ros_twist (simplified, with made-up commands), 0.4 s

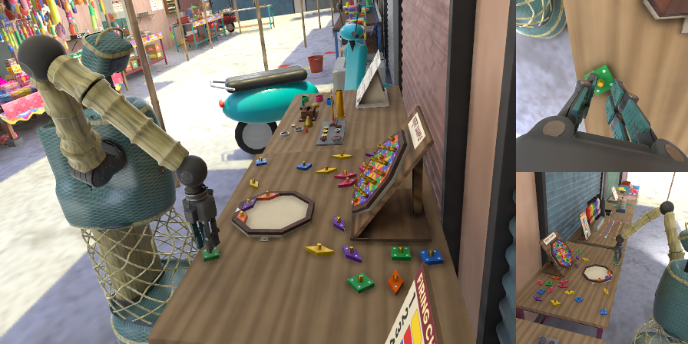R 616 -395 57, -2 0 -100, 98 -20 -1, 26. Base. Camera 1219 -1226 707, -40 82 -41, 92 37 -15

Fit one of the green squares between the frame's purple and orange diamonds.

twist: {linear: {x: -0.006, y: 0.009, z: 0.000}, angular: {x: 0.00, y: 0.00, z: 0.00}}
gripper: {position: 0.026}
cmd_vel: {linear: {x: 0.000, y: 0.000}, angular: {z: 0.000}}
